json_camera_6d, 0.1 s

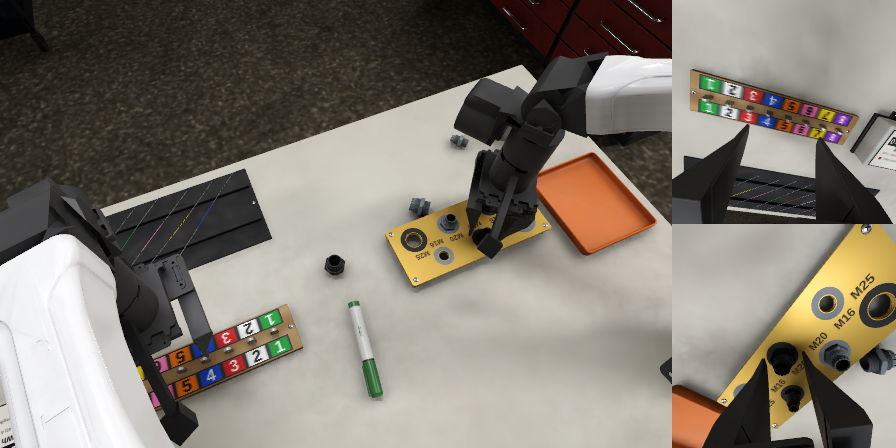R 233 14 638, 2 48 88, -95 -26 16, 40. L -192 167 481, -2 49 87, -88 40 -25, 75. Camera 612, -3 -47 -88
{"right": {"position": [0.233, 0.014, 0.638], "rotation": [-0.303, 0.840, -0.449, -0.953, -0.259, 0.158], "gripper": 0.040}, "left": {"position": [-0.192, 0.167, 0.481], "rotation": [0.473, 0.772, -0.424, -0.881, 0.402, -0.249], "gripper": 0.075}}

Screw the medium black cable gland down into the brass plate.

{"right": {"position": [0.234, 0.015, 0.638], "rotation": [0.108, 0.873, -0.476, -0.994, 0.105, -0.033], "gripper": 0.040}, "left": {"position": [-0.192, 0.167, 0.481], "rotation": [0.472, 0.773, -0.424, -0.881, 0.402, -0.249], "gripper": 0.075}}
